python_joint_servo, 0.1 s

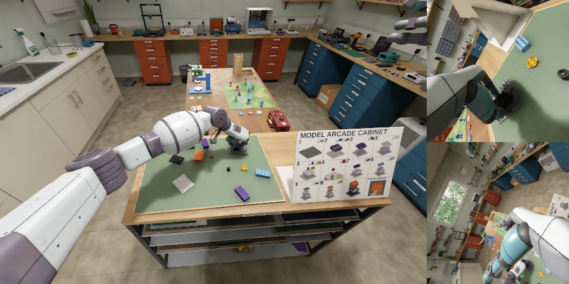R joints 26 60 38 136 -111 83 -54, 519 -417 617, 72 69 -12, 61 -70 -38, 119, tips 21 -14 152, 30 130 154, 6 130 155. L joints 74 13 -75 71 78 -48 -58, 775 -179 48, 38 -7 -92, 16 99 -1, 14, tips 21 -32 153, 24 -77 154, 9 -56 79. Torso joints 546. Camera 141 -6 670, 72 -5 -69, -7 -100 0
right.servo_j([0.451, 1.053, 0.655, 2.373, -1.932, 1.445, -0.950])
right.gripper.move(0.119)
right.move_thumb(0.021, -0.014, 0.152)
right.move_index(0.030, 0.130, 0.154)
right.move_middle(0.006, 0.130, 0.155)
left.servo_j([1.300, 0.233, -1.308, 1.243, 1.363, -0.839, -1.016])
left.gripper.move(0.014)
left.move_thumb(0.021, -0.032, 0.153)
left.move_index(0.024, -0.077, 0.154)
left.move_middle(0.009, -0.056, 0.079)
torso.move(0.546)

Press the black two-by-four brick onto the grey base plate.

left.servo_j([1.295, 0.235, -1.310, 1.246, 1.352, -0.833, -1.004])
left.gripper.move(0.000)
left.move_thumb(0.025, -0.066, 0.141)
left.move_index(0.030, -0.045, 0.141)
